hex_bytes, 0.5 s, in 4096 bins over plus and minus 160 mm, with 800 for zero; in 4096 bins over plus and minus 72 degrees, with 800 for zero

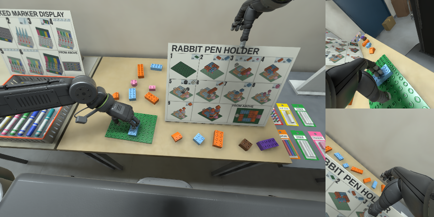R 226 205 399, 0 100 0, 9 0 100, 81, tips 13 -10 103, 18 89 104, 3 90 105, -11 90 102, -24 88 86. L -143 465 232, -5 100 2, -99 -5 15, 47, tips 12 -8 104, 20 -67 105, 6 -67 103, -8 -34 56, -18 -33 50. Base. Head 5 56. Camera 503, 0 83 55, 100 0 0

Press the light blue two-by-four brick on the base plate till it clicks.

80680A8048008008000008008008008008008008008008008008008008008008007FD83271A80080080045C8008008008027DC8067F57E3804800800800800800800800800800800800
